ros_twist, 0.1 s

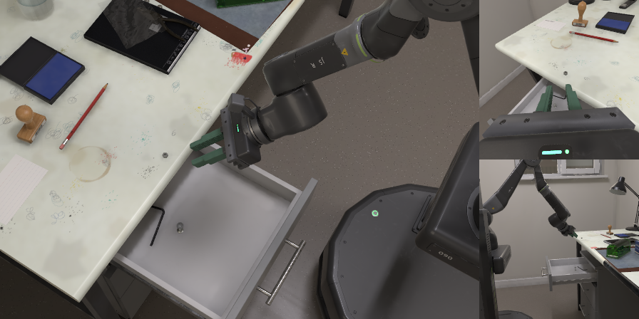R 262 -566 290, 51 -64 -58, -78 -62 0, 26. Camera 692 -268 1243, -43 -21 -88, -51 86 5

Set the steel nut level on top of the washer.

twist: {linear: {x: -0.013, y: -0.065, z: 0.021}, angular: {x: 0.00, y: 0.00, z: 0.00}}
gripper: {position: 0.026}
